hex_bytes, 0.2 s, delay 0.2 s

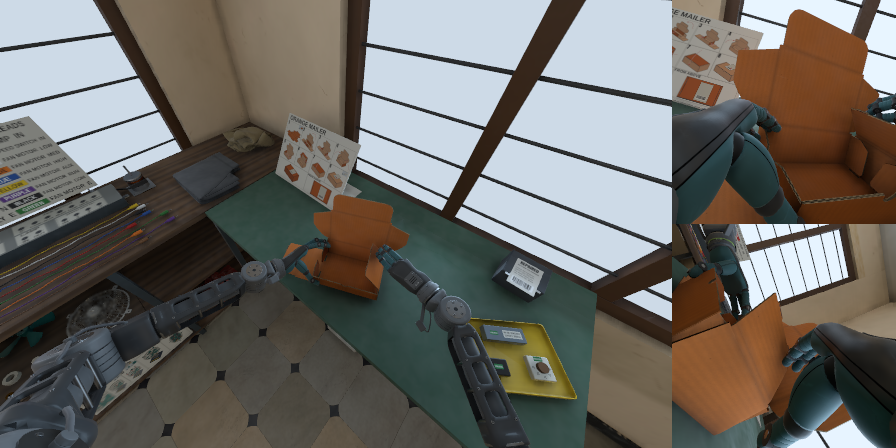R 172 628 372, -17 55 82, -74 -62 27, 81, tips 15 -2 124, 20 94 126, 4 95 125, -12 96 121. L -45 668 389, 84 55 -4, -24 30 -92, 96, tips 14 18 119, 21 -111 121, 10 -118 118, -14 -115 118. Base. Camera 725, 0 76 65, 100 0 0

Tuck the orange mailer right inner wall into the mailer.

80080080080080080023680080080080E80F7FD8008008008008008008028087FA8008008000007FE7E480D80081280680C80F81280680C801800800800
